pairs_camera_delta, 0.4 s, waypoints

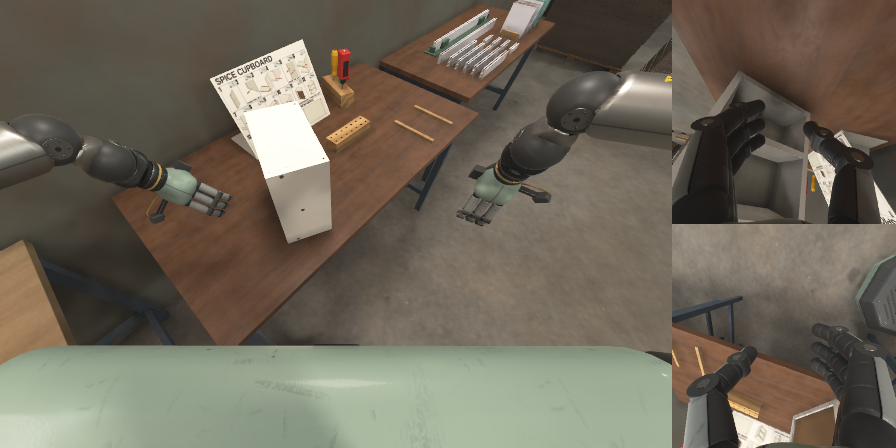R 352 -55 619, 9 31 95, -43 87 -25, 63, tips 0 -41 145, 23 40 147, 0 40 147, -23 39 147. L -318 -65 651, 40 21 89, -77 -44 46, 44, tips 0 32 145, 23 -30 147, 0 -30 147, -23 -30 146. Base. Head 0 57. Camera 696, 0 -54 -84

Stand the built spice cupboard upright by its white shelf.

R: position x=+0 y=+0 z=+0 grip=-1 thumb thumb_x=+0 thumb_y=+0 thumb_z=+0 middle middle_x=+0 middle_y=+0 middle_z=+0 ring ring_x=+0 ring_y=+0 ring_z=+0 | L: position x=-24 y=+14 z=-22 rotation rx=+0.9 ry=-13.9 rz=+28.0 grip=-1 thumb thumb_x=+0 thumb_y=+0 thumb_z=+0 index index_x=+0 index_y=+0 index_z=+0 middle middle_x=+0 middle_y=+0 middle_z=+0 ring ring_x=+0 ring_y=+0 ring_z=+0 | base forward=+0 left=+0 turn_left=+0.0
